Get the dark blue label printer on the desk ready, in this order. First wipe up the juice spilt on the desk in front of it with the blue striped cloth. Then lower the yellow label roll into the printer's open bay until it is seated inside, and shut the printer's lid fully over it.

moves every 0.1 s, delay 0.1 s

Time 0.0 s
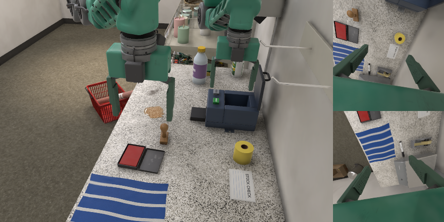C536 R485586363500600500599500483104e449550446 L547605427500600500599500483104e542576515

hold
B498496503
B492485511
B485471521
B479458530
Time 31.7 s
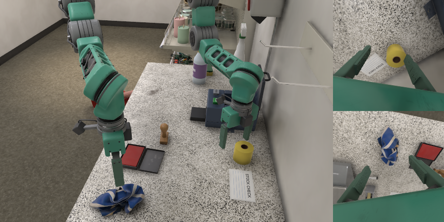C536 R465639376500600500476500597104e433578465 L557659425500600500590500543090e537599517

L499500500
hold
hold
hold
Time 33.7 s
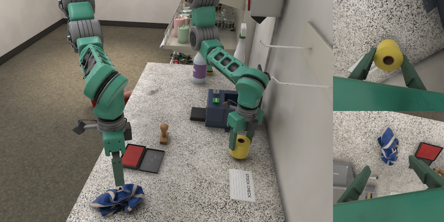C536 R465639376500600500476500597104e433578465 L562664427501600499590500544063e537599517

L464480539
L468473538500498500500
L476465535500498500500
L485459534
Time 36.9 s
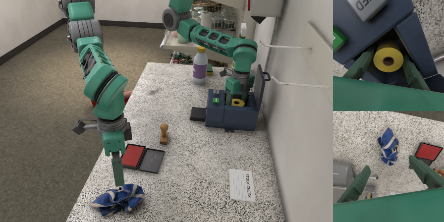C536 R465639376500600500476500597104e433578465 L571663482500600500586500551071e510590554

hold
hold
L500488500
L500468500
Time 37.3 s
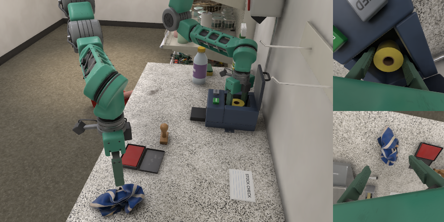C536 R465639376500600500476500597104e433578465 L571663482500600500586500551069e510590554

L501454500500500500512
L500452500
L500453500500499500524
L500454501
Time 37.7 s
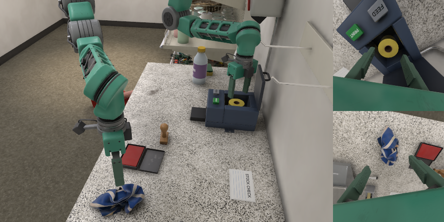C536 R465639376500600500476500597104e433578465 L571645482500600500586500551069e510589555

L500454501500500500535
L500454501
L500464500
L500483500
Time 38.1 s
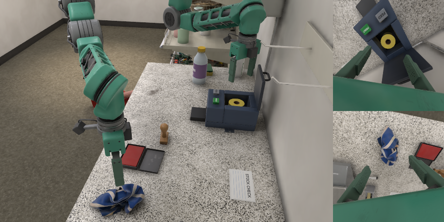C536 R465639376500600500476500597104e433578465 L571625483501600499586500551092e511588553

L500496500
hold
hold
L508481504
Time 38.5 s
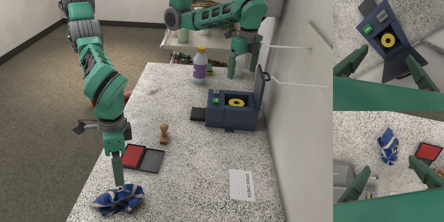C536 R465639376500600500476500597104e433578465 L571623483500600500586500551104e512588552

L518465508
L531471507
L535494504
L527517501e506503484
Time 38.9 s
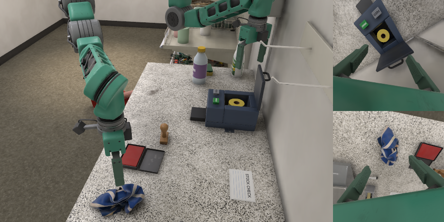C536 R465639376500600500476500597104e433578465 L580613485500600500586500551104e514586545

L511531499e498505498
L487531502500500500500
L469520505500500500500
L460513507500500502500
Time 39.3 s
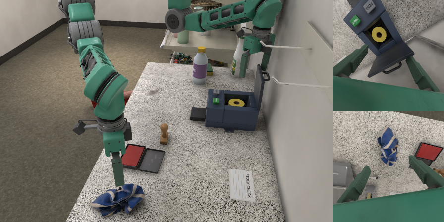C536 R465639376500600500476500597104e433579465 L581623486500600500586500551104e513588543

L459516506501500504500
L463521506501500506500
L466525505501500507500
L471529505501500507500
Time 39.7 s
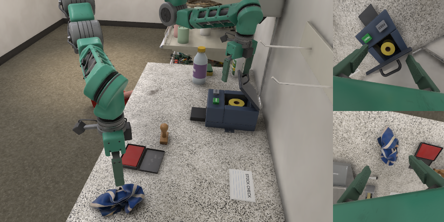C536 R465639376500600500476500597104e433579465 L565631488494600501586504551104e507584555

L477530504501500507500
L484529502501500507500
L490526501500500506500
L495524500
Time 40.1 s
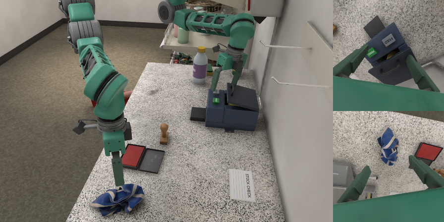C536 R465639376500600500476500597104e433579465 L556643490485599503585512551104e505583560

L498522501
L498517500
hold
hold
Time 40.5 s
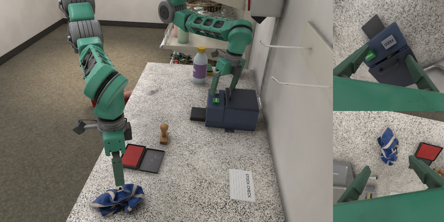C536 R465639376500600500476500597104e433579465 L556647490486599503584510553101e506583561

hold
L495494501
L491476502
L483463503498501500500
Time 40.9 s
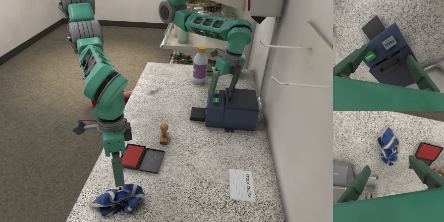C536 R465639376500600500476500597104e433579465 L555645490485599504585511552104e506584562

L476461503498500494500
L471468504498500491500
L472475504498500491500e540471550
L475480503498500492500e551474538
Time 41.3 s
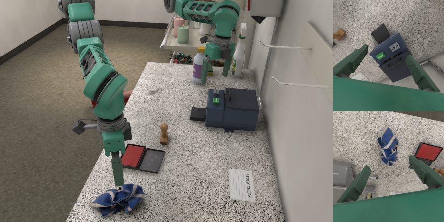C536 R465639376500600500476500597104e433579465 L545631492494600502585504552104e511576575

L485489501e536485520
Le514495505
L499500499
hold
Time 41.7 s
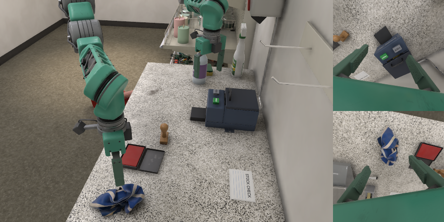C536 R465639376500600500476500597104e433578465 L540627492500600500586500552104e525569585

hold
hold
hold
hold
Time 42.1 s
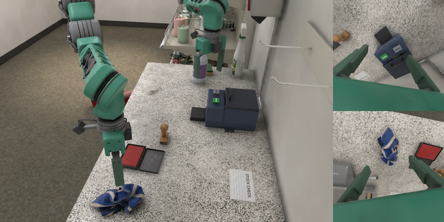C536 R465639376500600500476500597104e433578465 L540627492499600500586500552104e525569585

hold
hold
hold
hold
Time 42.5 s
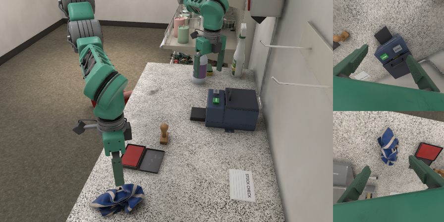C536 R465639376500600500476500597104e433578465 L540627492499600500586500552104e525569585

hold
hold
hold
hold
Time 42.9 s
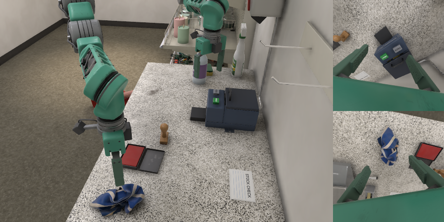C536 R465639376500600500476500597104e433578465 L540627492499600500586500552104e525569585

done
